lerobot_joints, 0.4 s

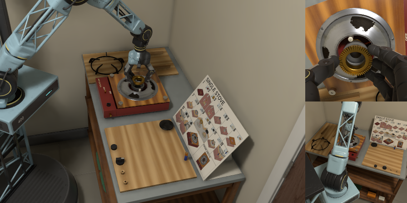R joints -36 36 20 103 -18 44 -133, 473 512 143, 0 -1 -100, -95 -31 0, 67, tips 0 -47 176, 30 31 179, 0 43 178, -30 31 178. Torso joints 483. Base. Camera 999 -851 1247, -23 72 -65, 93 37 8
{"j1.pos": -36.0, "j2.pos": 35.8, "j3.pos": 20.3, "j4.pos": 103.5, "j5.pos": -17.5, "j6.pos": 44.1, "j7.pos": -132.8, "grip.pos": 44, "thumb_x.pos": 0.0, "thumb_y.pos": -47.0, "thumb_z.pos": 175.9, "index_x.pos": 30.3, "index_y.pos": 31.3, "index_z.pos": 178.6, "middle_x.pos": 0.0, "middle_y.pos": 43.2, "middle_z.pos": 178.1, "ring_x.pos": -30.3, "ring_y.pos": 31.0, "ring_z.pos": 178.3, "t1.pos": 482.7, "forward.pos": 0.0, "left.pos": 0.0, "turn_left.pos": 0.0}

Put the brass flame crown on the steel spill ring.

{"j1.pos": -36.5, "j2.pos": 37.7, "j3.pos": 19.7, "j4.pos": 103.8, "j5.pos": -18.6, "j6.pos": 42.0, "j7.pos": -131.9, "grip.pos": 34, "thumb_x.pos": 0.0, "thumb_y.pos": -36.9, "thumb_z.pos": 174.8, "index_x.pos": 30.3, "index_y.pos": 25.4, "index_z.pos": 177.3, "middle_x.pos": 0.0, "middle_y.pos": 37.8, "middle_z.pos": 177.3, "ring_x.pos": -30.3, "ring_y.pos": 26.1, "ring_z.pos": 177.2, "t1.pos": 482.8, "forward.pos": 0.0, "left.pos": 0.1, "turn_left.pos": 0.0}
